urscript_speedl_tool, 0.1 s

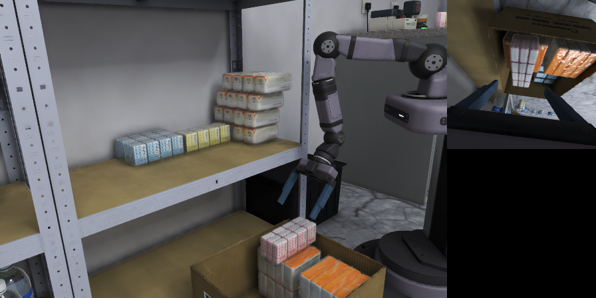R 223 517 1012, -54 75 -39, 60 1 -80, 128. Camera 859, -1 29 96, 100 4 0

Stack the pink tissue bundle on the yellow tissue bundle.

speedl(in_tool([0.055, -0.012, 0.014, -0.05, -0.11, -0.09]), a=5)
rq_move(0)
